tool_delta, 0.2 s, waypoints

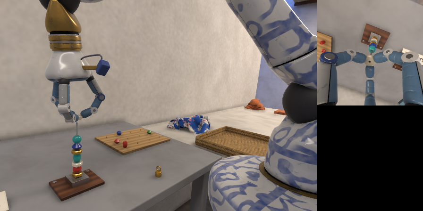R -176 113 419, 9 99 10, -81 13 -57, 17, tips 0 -17 131, 15 7 131, -14 7 131. Base. Camera 272, 1 16 99, 100 -7 0

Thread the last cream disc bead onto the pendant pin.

R500501507500500500485t500507495i490495494m510495494 B500500500
